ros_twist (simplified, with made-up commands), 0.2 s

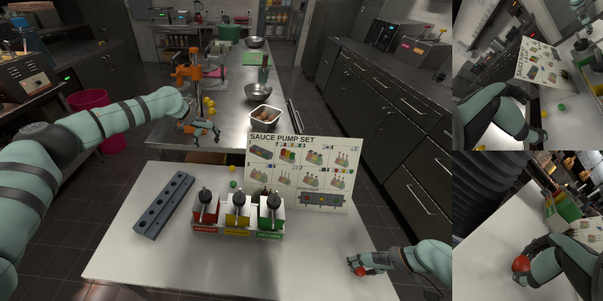R 316 -407 25, 0 0 -100, 26 97 0, 27, tips 13 17 104, 20 57 105, 5 57 105. L 597 129 293, 0 0 -100, -50 87 0, 59, tips 13 -3 104, 20 -75 105, 5 -75 105. Base. Head 6 41. Camera 87 7 720, 74 8 -67, 10 -100 0

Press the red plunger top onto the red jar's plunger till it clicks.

right_twist: {linear: {x: 0.004, y: 0.001, z: 0.016}, angular: {x: 0.00, y: 0.00, z: 0.00}}
right_gripper: {position: 0.012}
right_thumb: {thumb_x: 0.000, thumb_y: 0.017, thumb_z: -0.004}
right_index: {index_x: -0.002, index_y: -0.010, index_z: -0.001}
right_middle: {middle_x: 0.000, middle_y: -0.010, middle_z: -0.002}
left_twist: {linear: {x: 0.000, y: 0.000, z: 0.000}, angular: {x: 0.00, y: 0.00, z: 0.00}}
left_gripper: {position: 0.060}
left_thumb: {thumb_x: 0.000, thumb_y: 0.000, thumb_z: 0.000}
left_index: {index_x: 0.000, index_y: 0.000, index_z: 0.000}
left_middle: {middle_x: 0.000, middle_y: 0.000, middle_z: 0.000}
cmd_vel: {linear: {x: 0.000, y: 0.000}, angular: {z: 0.00}}
head: {pan: 0.00, tilt: 0.00}
